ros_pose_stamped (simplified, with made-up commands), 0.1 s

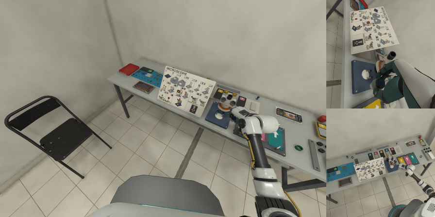R 540 -383 189, 31 -23 -92, 88 43 19, 26, tips 15 27 125, 24 67 125, 6 69 125, -10 41 59, -22 41 53. Base. Camera 69 3 783, 65 7 -76, 10 -99 0
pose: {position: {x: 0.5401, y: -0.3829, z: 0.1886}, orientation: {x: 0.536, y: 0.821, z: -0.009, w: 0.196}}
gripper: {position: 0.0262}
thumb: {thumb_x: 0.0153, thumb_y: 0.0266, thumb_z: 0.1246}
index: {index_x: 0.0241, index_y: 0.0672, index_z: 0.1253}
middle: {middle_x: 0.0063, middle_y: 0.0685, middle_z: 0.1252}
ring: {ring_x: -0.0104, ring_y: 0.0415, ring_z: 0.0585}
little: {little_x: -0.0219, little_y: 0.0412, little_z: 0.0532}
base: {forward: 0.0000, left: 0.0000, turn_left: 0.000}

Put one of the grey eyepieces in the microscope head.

pose: {position: {x: 0.5536, y: -0.3678, z: 0.2093}, orientation: {x: 0.503, y: 0.831, z: -0.011, w: 0.239}}
gripper: {position: 0.0102}
thumb: {thumb_x: 0.0174, thumb_y: 0.0411, thumb_z: 0.1206}
index: {index_x: 0.0231, index_y: 0.0602, index_z: 0.1233}
middle: {middle_x: 0.0063, middle_y: 0.0615, middle_z: 0.1222}
ring: {ring_x: -0.0104, ring_y: 0.0425, ring_z: 0.0570}
little: {little_x: -0.0209, little_y: 0.0412, little_z: 0.0522}
base: {forward: 0.0001, left: 0.0000, turn_left: 0.000}
